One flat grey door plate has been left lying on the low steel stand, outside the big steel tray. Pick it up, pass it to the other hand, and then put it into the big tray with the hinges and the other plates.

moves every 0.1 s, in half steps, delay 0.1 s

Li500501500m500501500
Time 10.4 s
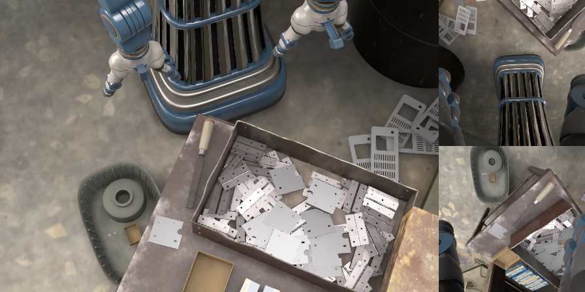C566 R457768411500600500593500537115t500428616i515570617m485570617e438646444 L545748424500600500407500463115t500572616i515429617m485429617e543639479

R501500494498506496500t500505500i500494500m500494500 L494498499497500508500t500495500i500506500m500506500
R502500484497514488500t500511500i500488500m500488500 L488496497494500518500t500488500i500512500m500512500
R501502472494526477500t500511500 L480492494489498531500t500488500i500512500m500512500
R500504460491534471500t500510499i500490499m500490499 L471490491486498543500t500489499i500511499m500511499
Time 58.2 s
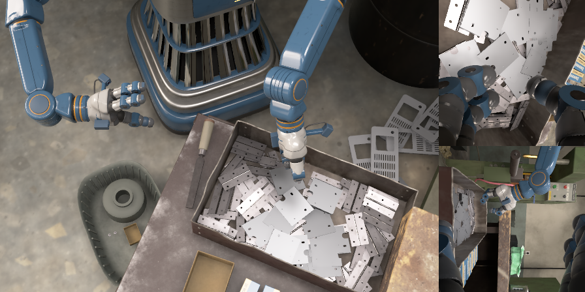C566 R455792406600497499497400500115t500428615i515570617m485570617e386776481 L541809380517586452506450414030t500527616i515475617m485475617e559744476

L492428523t500503500i500497500m500497500
L494448520t500508500i500492500m500492500
L494466516t500512500i500488500m500488500
L497484510t500516500i500483500m500484500
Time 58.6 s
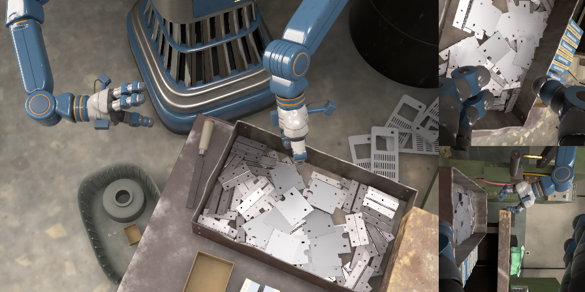C566 R455792406600497499497400500115t500428615i515570617m485570617e386776481 L540793384517586452506450414041t500533616i515469617m485469617e566735478

Lt500518500i500481500m500481500
Lt500519500i500480500m500480500
Lt500520500i500479500m500480500
Lt500520500i500480500m500479500
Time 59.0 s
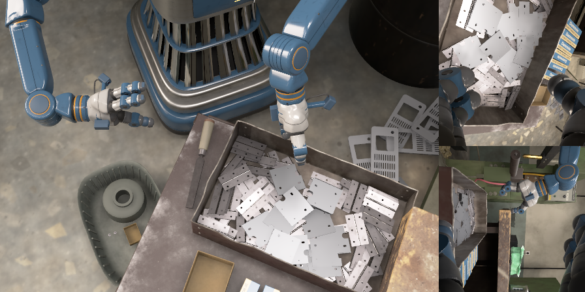C566 R455792406600497499497400500115t500428615i515570617m485570617e386776481 L539791385517586452507450413077t500551616i515451617m485451618e566733479

Li500484500m500487501
Lm500493500
Lt500504499m500496499
hold
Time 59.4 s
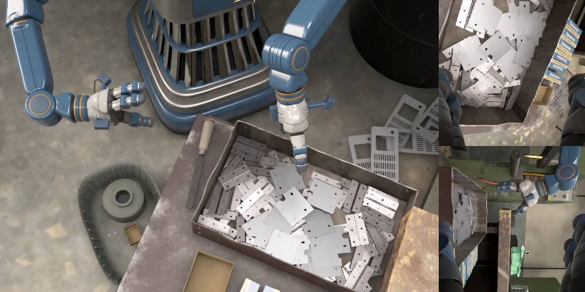C566 R455792406600497499497400500115t500428615i515570617m485570617e386776481 L539791385517586452507450413115t500570616i515430617m485432618e566733479

hold
hold
hold
hold
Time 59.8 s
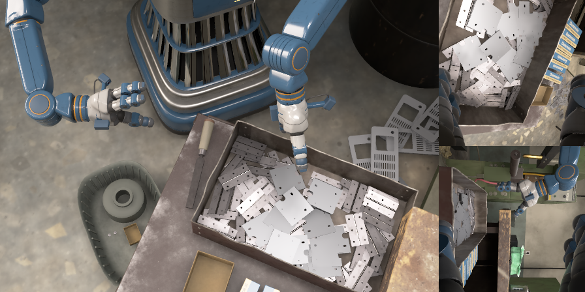C566 R455792406600497499497400500115t500428615i515570617m485570617e386776481 L539791385517586452507450413115t500572616i515429618m485430617e566733479

hold
hold
hold
hold
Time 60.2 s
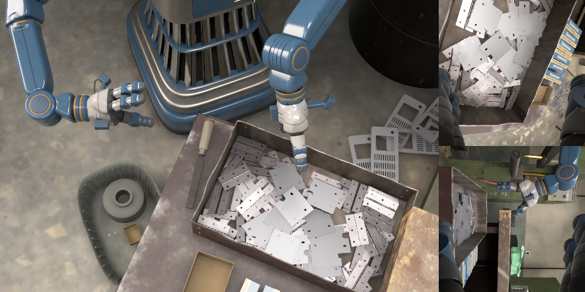C566 R455792406600497499497400500115t500428615i515570617m485570617e386776481 L539791385517586452507450413115t500572616i515429618m485430617e566733479

done
